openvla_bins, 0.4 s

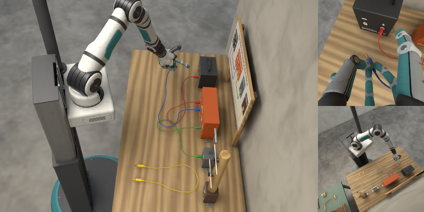R 90 -237 2039, 48 39 78, -52 85 -11, 4, tips 0 -4 137, 90 -29 145, 12 6 142, -12 6 142, -99 -32 140. Base. Camera 1600, 5 -61 -79

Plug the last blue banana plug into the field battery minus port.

149 117 157 148 172 160 0 128 128 128 128 128 128 128 128 128 128 128 128 128 128 128 128 128 128
